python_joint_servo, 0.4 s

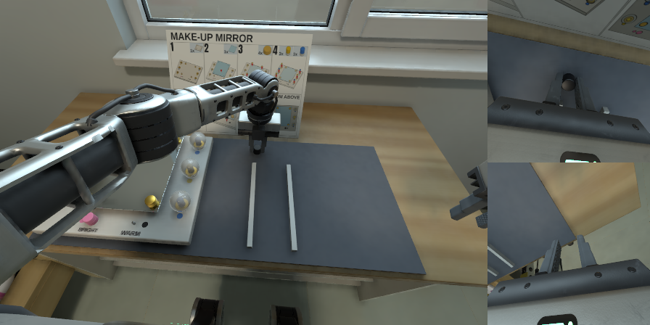R joints 96 94 -103 126 86 -85 50, 301 -384 156, 0 0 -100, -30 -95 0, 30. L joints 71 -7 -87 33 -105 78 -141, 552 -1 25, 0 0 -100, -2 -100 0, 23. Torso joints 402. Base. Head 5 52. Camera 115 6 508, 61 5 -79, 8 -100 0
right.servo_j([1.682, 1.645, -1.797, 2.204, 1.496, -1.484, 0.865])
right.gripper.move(0.030)
left.servo_j([1.241, -0.119, -1.510, 0.574, -1.834, 1.353, -2.454])
left.gripper.move(0.023)
torso.move(0.402)
base.move(0.000, 0.000, 0.000)
head.move(0.079, 0.907)

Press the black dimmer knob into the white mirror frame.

left.servo_j([1.299, -0.016, -1.498, 0.789, -1.817, 1.436, -2.351])
left.gripper.move(0.001)
